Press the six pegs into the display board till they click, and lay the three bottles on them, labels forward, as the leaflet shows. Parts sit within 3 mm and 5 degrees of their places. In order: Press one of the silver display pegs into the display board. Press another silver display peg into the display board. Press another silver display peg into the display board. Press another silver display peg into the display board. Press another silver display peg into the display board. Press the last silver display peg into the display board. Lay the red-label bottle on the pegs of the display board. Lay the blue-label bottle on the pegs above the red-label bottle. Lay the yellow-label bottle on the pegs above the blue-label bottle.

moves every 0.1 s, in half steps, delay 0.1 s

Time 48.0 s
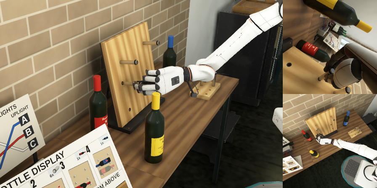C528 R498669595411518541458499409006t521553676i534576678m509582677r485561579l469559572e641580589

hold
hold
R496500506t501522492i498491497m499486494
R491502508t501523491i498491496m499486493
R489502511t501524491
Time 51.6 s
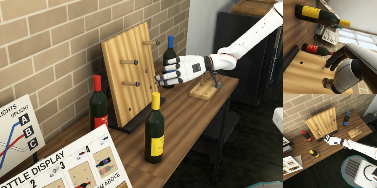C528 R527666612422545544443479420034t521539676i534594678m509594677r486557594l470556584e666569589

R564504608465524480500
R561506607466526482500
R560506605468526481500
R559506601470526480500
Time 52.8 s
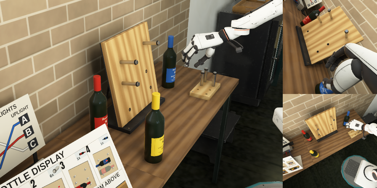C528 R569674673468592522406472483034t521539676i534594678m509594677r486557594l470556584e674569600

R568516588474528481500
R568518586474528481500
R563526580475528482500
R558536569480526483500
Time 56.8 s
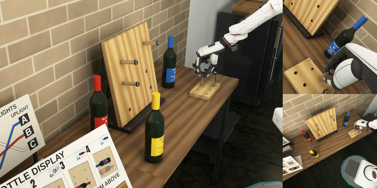C528 R586695695491600501402491517007t522550676i533577677m509581678r486558583l470558575e667577619

R487418484511488504500r499501497
R477434473518480506500t500516495i499494498m499490496r499502498l500501499
R471458462525472507500t501518494i499493497m499489495
R463472455530466509500i499492497r500502499
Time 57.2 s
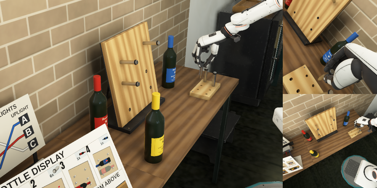C528 R581682691486598513401486500007t522551676i533576677m509581678r486560580l469559572e670572611

R461474449533464512500r500502499
R462478447533464512500t501518494i498494498
R461482445533464512500
R462486442533464512500
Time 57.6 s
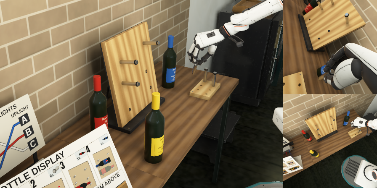C528 R573677682474591531405482473006t522551676i534576677m509581678r486561579l469559572e672570603

R464488441533464512500
R464490441533464512500
R464492441533464512500
R465494439536464513500
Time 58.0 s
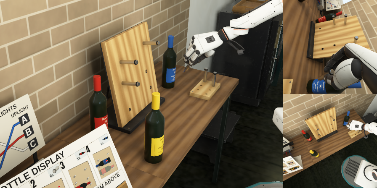C528 R562674669454577545420487441006t522551676i533576677m509581678r486561579l469559572e673569598

R466494436539464514500
R465494434539464514500
R463494435539464514500
R462498436539462514500
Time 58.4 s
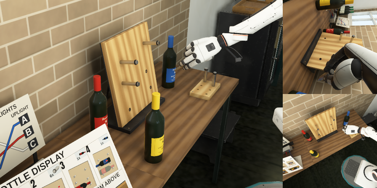C528 R554672656437559551437499422006t522551676i533576677m509581678r486561579l469559572e673568595

R459500435539462516500
R458504438539464516500
R453504442539468514500t500518494m499488495
R444508456533472512500
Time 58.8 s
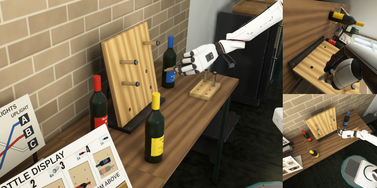C528 R544671642419536546459519411006t522551676i533576677m509581678r486561579l469559572e669569596

R438510477524478509500
R446510495513488505500
R460508504503494503500
R478504505
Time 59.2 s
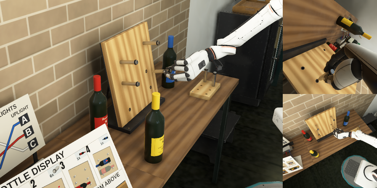C528 R531672638412524540469532411006t521551676i533576677m509581678r486561579l469559572e660572600

R491502504500500500500
R498498501
hold
hold
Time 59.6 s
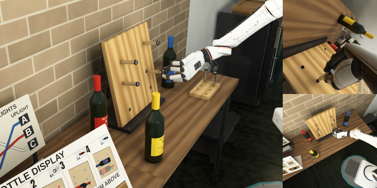C528 R529673638411524539469532410006t521551676i533576677m509581678r486561579l469559572e658573600

hold
R503498501
R503498503
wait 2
Rt499518494i499495498m499488494
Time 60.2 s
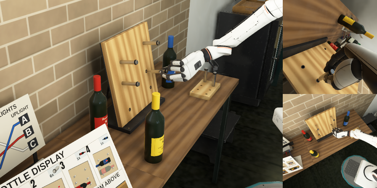C528 R529673639411524539469532410006t521551676i533576677m509581678r486561579l469559572e659573601

hold
hold
R502502504502498504500
R501504508503498507500
R498504505503498507500
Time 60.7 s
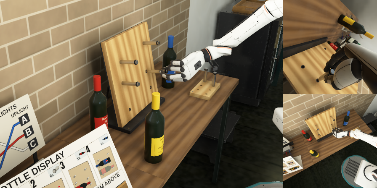C528 R529673640410522539469532410006t521551676i533576677m508581678r486561579l469559572e658573602

R494500501
R491498499
R491498499
R491498499
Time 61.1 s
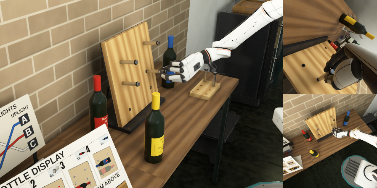C528 R527674640410520538469532410006t521551676i533576677m508581678r486561579l469559572e656574603

R491498499
R492500501
R494500502
hold
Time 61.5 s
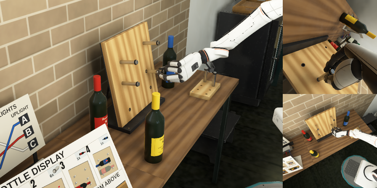C528 R525674640410520539469532410006t521551676i533576677m508581678r486561579l469559572e655575603

hold
R495500504t499521493i499494498m500486493
R491502508t499523492i498493498m499485493
R487502510m499485492
R487502510t500524491i498493497
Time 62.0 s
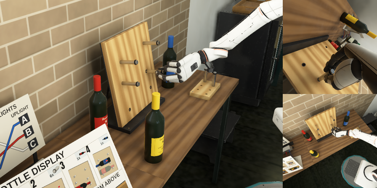C528 R524674641410520539469532410006t521551676i533575677m508581678r486561579l469559572e653576604

R489502509m500484492
R485500511
R482502510
R482502510
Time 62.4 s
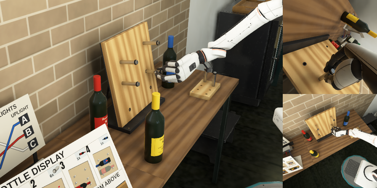C528 R522675642410520538469532410005t521552676i533575677m509582678r486561579l469559572e652577605

hold
Rt503523492i497490496m499486494
R488502507
hold
Rt502518494i498493497m499489496
R492500506t501506498i500497499m500496499
R497500503t500499500i500501500m500501500
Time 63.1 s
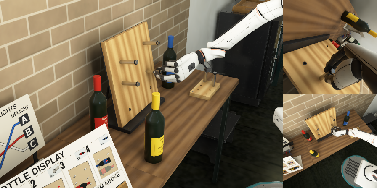C528 R522675642410520538469532410006t521551676i533575677m509582678r486561579l469559572e652577605

R498500501t500499500i500501500
R500500500t500498500i500502500m500502500
R502498499t500498500i500503500m500502500
R507496497t500495500i500508500m500506500r500499502l500499502
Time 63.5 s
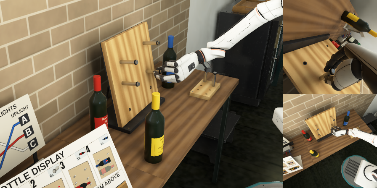C528 R522675642410520539469532410011t521549676i534578677m509585678r486561579l469559572e652577605

R525492487t500488500i500518501m500511499l500500504
R546488476t501490501m500509500r500497508l501497507
R568482471497502499500t501494501i500509501m500505500r500498505l501498504
R579478477492506497500r500496506l501497507
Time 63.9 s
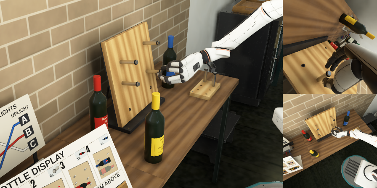C528 R531673638410521539468531410035t521538677i534595678m509595678r486558586l469557578e659573601

R578480499482514493500r500499507l501499506
R570484527471522488500
R564488547463528485500r500501505
R563492560459532485500
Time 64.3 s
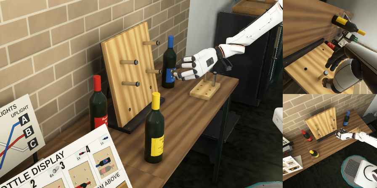C528 R547670643419536546457516411035t522539677i533594678m509595678r486557593l470556584e672568595

R561496565457534486500
R559496566459534485500
R556496565459534485500
R556500565461536484500
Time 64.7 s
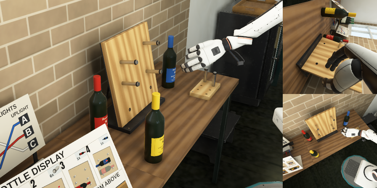C528 R561670656435559549437495422034t522539677i533594678m509595678r486557594l470556584e677567594

R557500567461536486500
R558500564461536486500
R557502563463536485500
R556504561463536485500
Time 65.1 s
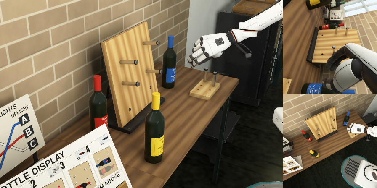C528 R576672672457580541416481448034t522539677i533594678m509595678r486557594l470556584e678567595

R558504560464536487500
R560506559464538487500
R562508558463538485500
R561512556465538485500
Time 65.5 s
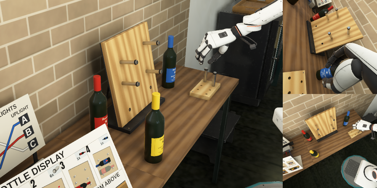C528 R588674682472592527406479474034t522539677i533594678m509595678r486557594l470556584e678568599

R563516556466540486500
R561518552466538486500
R556526544470534487500
R548534536476530489500
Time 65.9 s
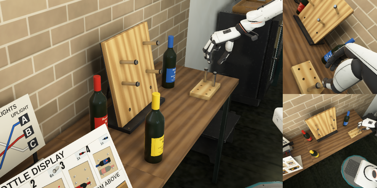C528 R603680693487599506401487509034t522539677i533594678m509595678r486557594l470556584e677570607

R531538522485518491500
R515534509493508494500
R504522500
R502510499502502499500
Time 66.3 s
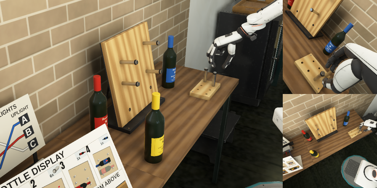C528 R606686695490600501402490516034t522539677i533594678m509595678r486557594l470556584e676572612

hold
hold
hold
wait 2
R498498496
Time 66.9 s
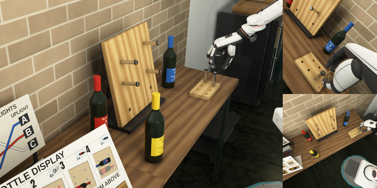C528 R606687695490600501402490516034t522539677i533594678m509595678r486557594l470556584e676572612

hold
hold
hold
R489516496
R480534493t500503500i500497500m500497500
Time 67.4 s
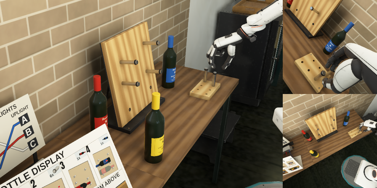C528 R606687695490600502402490516034t522539677i533594678m509595678r486557594l470556584e676572612

R481546495t500506500i500495500m500495500
R488548498i500494500m500495500
R495546498t500505500i500494500m500495500
R498534496t500505500i500494500m500495500
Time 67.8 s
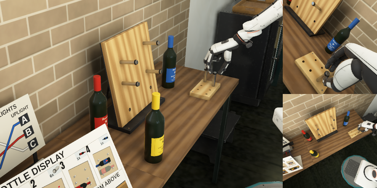C528 R602699694491600501402491516023t522544677i533588678m509589678r486557594l470556584e673575618

R500518496t500505500i500494500m500495500
R499504498t499505500i500494500m500495500
Rt499505500i500494500m500495500
Rt500505500i500494500m500494500
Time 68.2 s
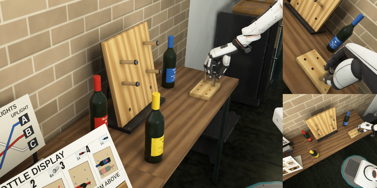C528 R602701694490600501402490516012t521549677i534581678m509584678r486557594l470556584e672575619

Rt500500499i500494500m500499500
R501500497t500505498i500497499m500497498
Rt501513496i499496498m499494497r500500497l500500498
Rt502521494i498494497m499491496r500500496l501500496
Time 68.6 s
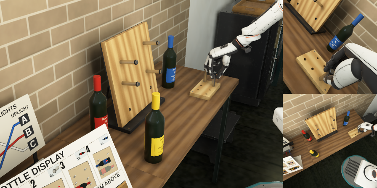C528 R602701694490600501402490516008t521550677i534577678m509582678r486557593l470556584e672575619

Rt501517495i498495498m499493497r500500496
Rt501515496m500492497r500500496l501501496
Rr500500496l501501496
Rr500500496
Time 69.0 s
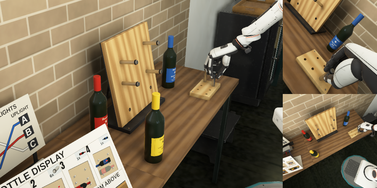C528 R602701694490600501402490516007t522552677i533577678m509582678r486557588l470557579e672575619

R499494498r500501496l500501497
R501476497r499501496l500501497
R499452498
R492434492503498501500t501515495i499493497m499491496r499501496l500501497
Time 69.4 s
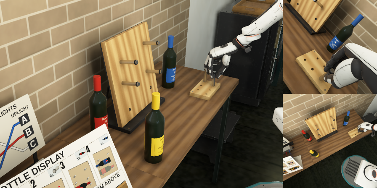C528 R602698694490600502402490516007t522552677i533577678m509583679r486558583l470558576e673574616

R484432483506494504500
R470450465511486506500t501517494m499490495r500502498l500501498
R456472449517480510500t501519493i498492497m500489495r500502499
R446488436521474513500t501520493r500502499
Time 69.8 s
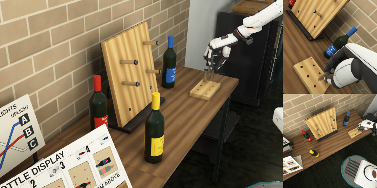C528 R595685687485598509401485505006t522552677i534576678m508582678r486559580l469559573e675570607

R441498429523472514500r499502499
R440504426523472514500
R442506425523472514500
R444506424526472515500
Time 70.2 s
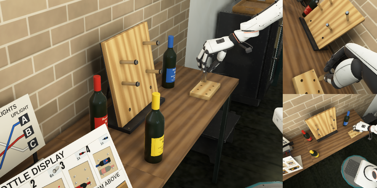C528 R582686672473594523405477481006t522552676i534576678m509582678r485561580l469559573e675569601

R443508422526472515500
R442510420524472516500
R445512421524474516500
R446514419526474515500
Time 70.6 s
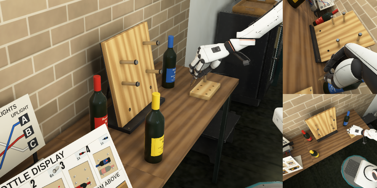C528 R568687656458584534413474457006t522552676i534576678m509582678r485561580l469559573e673569598

R446514419526474515500
R445516417528474514500
R446516414528474514500
R444516411530472515500
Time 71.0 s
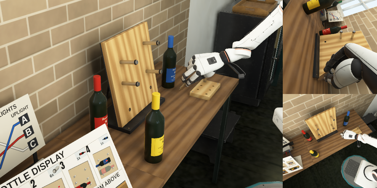C528 R557690641446573541424477439006t522552676i534576678m509582678r485561580l469559573e668569596

R443518407530472515500
R441520403533472516500
R440520400534472518500
R438522400534472518500
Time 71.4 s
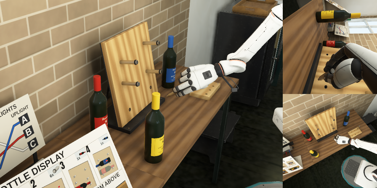C528 R543693620430556545440488421006t522552676i534576678m509582678r485561580l469559573e657572595

R437524403536472517500
R433526405537474519500
R430526408536476517500
R427524431530480513500
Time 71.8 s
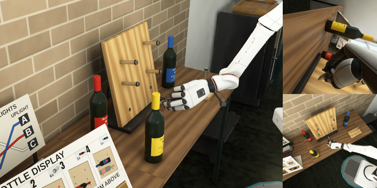C528 R526698597415532542458507410006t522552676i534576678m509582678r485561580l469559573e641579591

R427520457520484511500
R441514484510490509500
R461508499
R479502507501498502500
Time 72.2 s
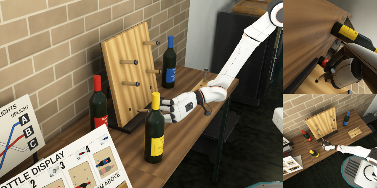C528 R513700591411523539463514408006t522552676i534576678m509582678r485561580l469559573e631587590

R492502506
R496500502500498500500t499516495i498494498
R500498500t499513496i499496499m500491496r500501499
hold
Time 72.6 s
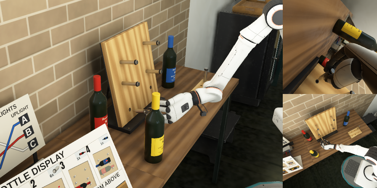C528 R511701592410522539464515408006t521552677i533577678m509582678r485561580l469559573e630587590

hold
Rm499491496
hold
R503498503
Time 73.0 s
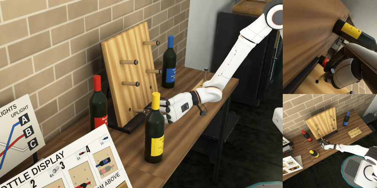C528 R511701592410522539464515408006t521552677i534577678m509583678r486561579l469559572e630587590

Rt500515495i499495498m500490496
hold
Rm500490495
Rt500516495
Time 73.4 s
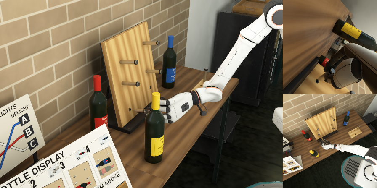C528 R511701592410522538464515408006t521552677i534576678m509583678r486561579l469559572e630587590

R501498502
R502500506501500502500
R502502510501498502500
R502504510502498504500
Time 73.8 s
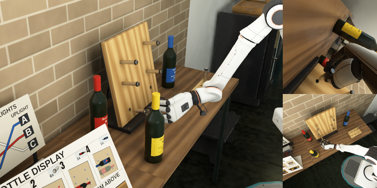C528 R511701593410522538464515408006t521552677i534576678m509583678r486561579l469559572e630588591

R500504511502498504500
R499504509t500517494i498495498m499489495
R495498504
R491496499
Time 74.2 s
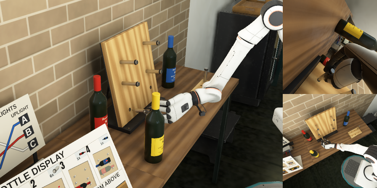C528 R510702595409520537465515407006t521552677i534576678m509583678r486561579l469559572e628589593

R491496499
R491498499
R491498499
R489498500
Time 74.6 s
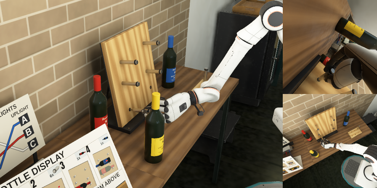C528 R507702595409520537465515408006t521552676i534577678m509583678r486561579l469559572e627590592

R493498503
R493500505
R495498504
Rt501519493i498493497m499487494
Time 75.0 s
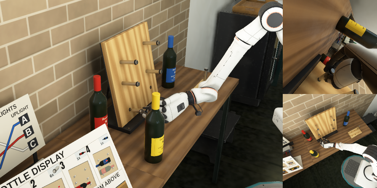C528 R506702595409520537465515407006t521552676i534577678m509583678r486561579l469559572e627591593

hold
hold
R496500506
R491502510t501523492i498491497m499486494
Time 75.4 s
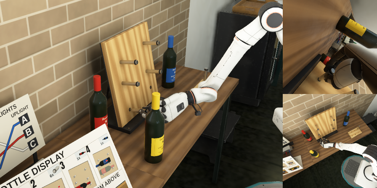C528 R506702595409520537465515407006t521553676i533576677m509582678r486561579l469559572e626591593

R488500512t501524491m499485493
R489500509t501525491
R489500509
R486502513
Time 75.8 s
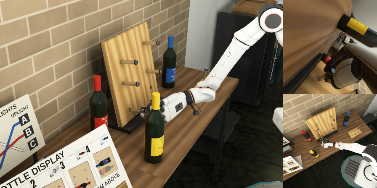C528 R504703596409520537465515407005t521553676i533576677m508582678r486561579l469559572e625592593

R484502513
R484500513
hold
Rt503525491i498490496m500486495
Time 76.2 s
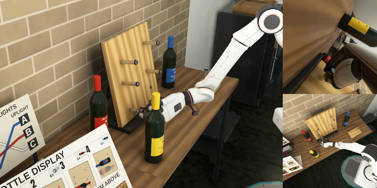C528 R503703597409520537465515407004t521553676i533576677m508583678r486561579l469559572e625593594

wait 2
R494500507t501512496i498495498m500493497
R498498505t500499500i499500500m500499500
R499498503i500501500m500500499
R501498502t500498500i500502500m500501500
